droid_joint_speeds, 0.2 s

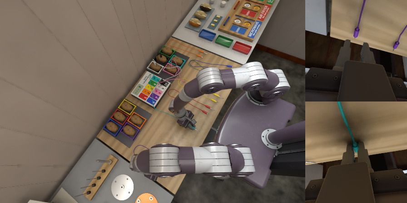R joints -38 54 20 85 27 52 17, 270 78 18, -55 1 -83, -3 -100 0, 12. L joints 34 44 15 99 -15 52 -11, 277 393 74, -51 -10 -86, 19 -98 0, 26. Torso joints 775. Base. Camera 247 344 1017, 30 -26 -92, -83 -54 -12

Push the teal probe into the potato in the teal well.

[-0.01, 0.00, 0.00, 0.00, 0.01, 0.00, 0.00, 0.99, 0.00, 0.00, 0.00, 0.00, 0.00, 0.00, 0.00, 0.73, 0.000, 0.000, 0.000, 0.00]
